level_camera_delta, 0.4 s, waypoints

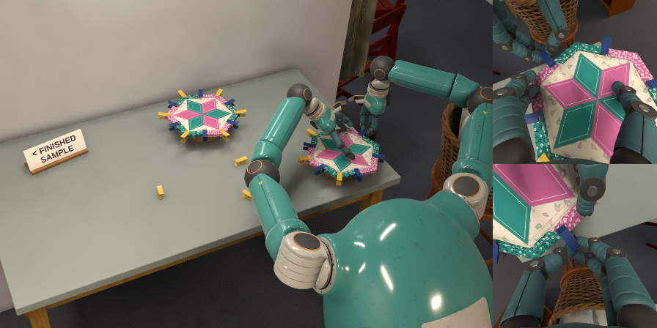R 444 1310 1633, -1 100 1, -17 -1 99, 0, tips 0 -8 146, 12 9 147, -12 3 145. L 372 1297 1570, 71 70 5, 1 7 -100, 114, tips 0 66 145, 12 -65 147, -12 -65 146. Base. Camera 2182, 3 67 74, 100 -5 0

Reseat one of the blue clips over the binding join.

R493500494500500500500t500506498i500492497m500500500 L499512501501500502485t500498501m500504502 B500500500
